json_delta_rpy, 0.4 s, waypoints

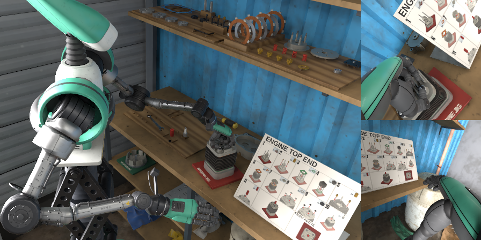R 383 -293 165, 51 29 -81, 84 -38 39, 96, tips 15 -21 118, 21 115 119, 4 116 120, -12 116 116, -28 111 97. L 544 62 173, 0 1 -100, -100 -2 0, 9, tips 17 -30 107, 18 -64 108, 7 -44 74, -10 -40 66, -21 -39 60. Base. Camera 184 -1098 1038, 13 84 -52, 99 -12 5

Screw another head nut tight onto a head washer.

{"right": {"position": {"x": -0.1, "y": 0.0, "z": 0.0}, "thumb": {"thumb_x": 0.0, "thumb_y": -0.2, "thumb_z": -0.1}, "index": {"index_x": 0.0, "index_y": 0.1, "index_z": 0.0}, "middle": {"middle_x": 0.1, "middle_y": 0.1, "middle_z": -0.5}, "ring": {"ring_x": 0.0, "ring_y": -0.2, "ring_z": 0.5}, "little": {"little_x": -0.3, "little_y": 1.8, "little_z": -0.8}}, "left": {"position": {"x": -3.5, "y": 2.9, "z": 2.9}, "rotation": {"roll": 0.1, "pitch": -0.4, "yaw": 24.8}, "thumb": {"thumb_x": -0.1, "thumb_y": 0.4, "thumb_z": 0.3}, "index": {"index_x": 0.0, "index_y": 0.5, "index_z": 0.0}, "middle": {"middle_x": 0.0, "middle_y": 0.0, "middle_z": 0.1}, "ring": {"ring_x": 0.0, "ring_y": 0.1, "ring_z": 0.0}, "little": {"little_x": 0.3, "little_y": 0.0, "little_z": 0.0}}}
